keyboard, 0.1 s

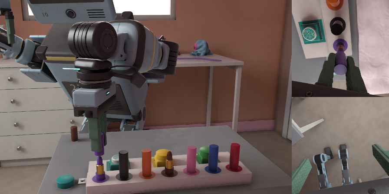R -473 44 911, 0 100 0, -97 0 25, 110. L -99 237 550, 0 100 0, -21 0 -98, 19. Base. Camera 346, 0 25 97, 100 1 0

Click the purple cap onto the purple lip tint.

L> f5 x19
